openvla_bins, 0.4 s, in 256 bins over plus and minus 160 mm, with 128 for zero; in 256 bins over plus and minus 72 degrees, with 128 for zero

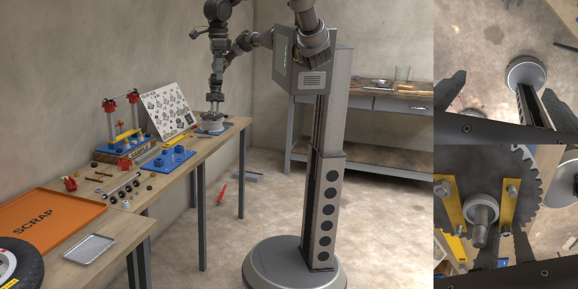R -14 -194 2406, -5 100 -8, 99 4 -11, 20. L 4 -248 1359, 0 94 35, -9 -35 93, 110. Base. Camera 785, 0 -94 -35

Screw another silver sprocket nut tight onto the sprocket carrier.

128 128 127 134 128 127 47 128 128 128 128 128 128 255 128 128 128
